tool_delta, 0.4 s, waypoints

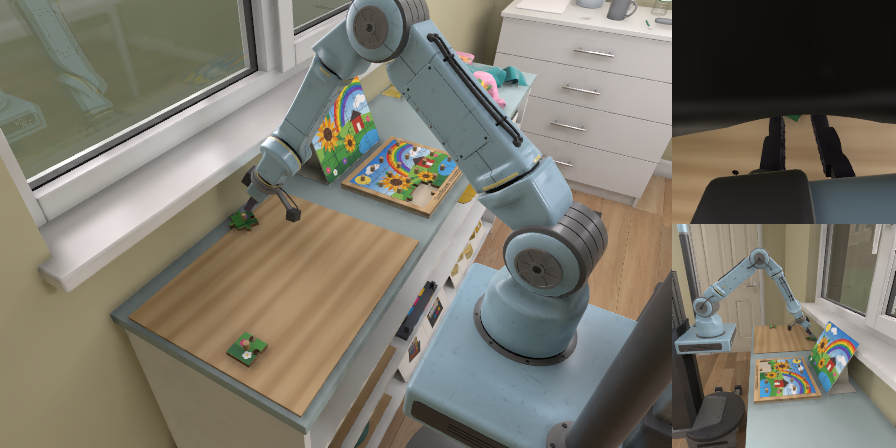R -190 637 843, -48 85 21, 39 -1 92, 25. Base. Camera 1504, 0 63 77, 100 0 0

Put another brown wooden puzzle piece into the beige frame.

R503498539500500500500 B500500500
